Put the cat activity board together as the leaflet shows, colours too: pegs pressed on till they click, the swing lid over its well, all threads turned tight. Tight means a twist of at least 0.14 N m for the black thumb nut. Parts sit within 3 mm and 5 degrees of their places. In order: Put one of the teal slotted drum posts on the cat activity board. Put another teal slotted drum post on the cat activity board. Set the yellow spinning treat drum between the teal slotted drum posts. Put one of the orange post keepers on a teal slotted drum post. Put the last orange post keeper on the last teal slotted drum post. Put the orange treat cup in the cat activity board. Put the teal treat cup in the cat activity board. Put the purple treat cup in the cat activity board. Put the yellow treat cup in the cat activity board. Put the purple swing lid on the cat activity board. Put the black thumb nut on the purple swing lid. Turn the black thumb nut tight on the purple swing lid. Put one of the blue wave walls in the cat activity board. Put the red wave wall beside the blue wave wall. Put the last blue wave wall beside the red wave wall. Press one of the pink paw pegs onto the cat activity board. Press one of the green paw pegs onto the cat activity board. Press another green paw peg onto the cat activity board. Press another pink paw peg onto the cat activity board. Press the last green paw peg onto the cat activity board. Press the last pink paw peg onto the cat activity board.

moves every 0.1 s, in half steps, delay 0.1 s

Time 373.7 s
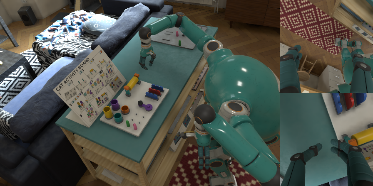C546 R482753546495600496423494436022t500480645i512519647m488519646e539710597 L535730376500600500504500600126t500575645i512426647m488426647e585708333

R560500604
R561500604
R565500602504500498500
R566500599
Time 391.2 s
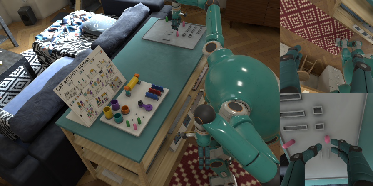C546 R537763658500600500449500414022t500480645i512519646m488519646e588699603 L535730376500600500504500600126t500575645i512426647m488426647e585707333

R500538500
R500534500
R500522500
R500512500
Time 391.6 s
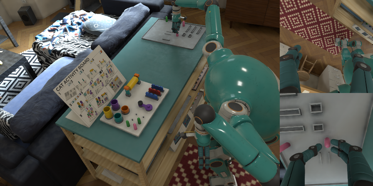C546 R538770658500600500449500414022t500480645i512519646m488519646e588700603 L535730376500600500504500600126t500575645i512426647m488426647e585707333

hold
hold
R500500500
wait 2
R502500499502500499500t500504500i500495500m500497500
hold
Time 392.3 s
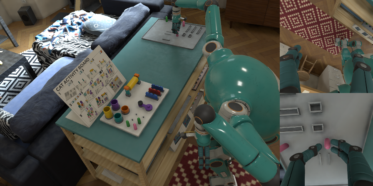C546 R538771658500600501449501414021t500480645i512519646m488519646e588700603 L535730376500600500504500600126t500575645i512426647m488426647e585707333

Rm500497501
Rt500504501i500495500m500497501
Rt500504500i500495500m500496500
Rt500504500i500495500m500495500
